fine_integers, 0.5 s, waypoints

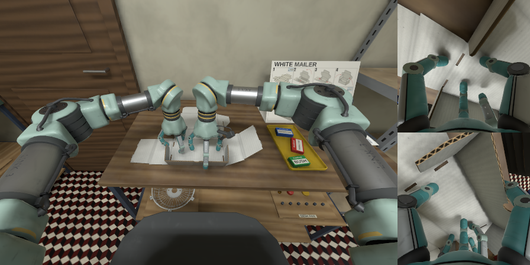R 478 -21 37, -16 1 -99, -48 87 8, 111, tips 0 -60 146, 62 36 144, -52 30 146. L 542 101 14, 1 0 -100, 87 -50 1, 66, tips 0 41 143, 35 -20 143, -35 -21 143. Base. Head 1 42. Camera 104 0 474, 75 1 -66, 1 -100 0
47762,-2124,3703,7549,-28929,-709,11136,0,-6016,14644,6171,3559,14411,-5158,2995,14628,54239,10086,1420,27167,15659,65,6576,0,4129,14275,3524,-2008,14308,-3517,-2065,14304,0,0,0,106,7264

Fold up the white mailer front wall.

49152,-2127,722,7540,-28971,-660,9803,0,-6030,14613,4366,2550,14699,-5188,3022,14625,54060,10340,-583,27200,15522,108,8963,0,4141,14274,5216,-2120,14604,-5172,-3167,14605,0,14,4,111,7263
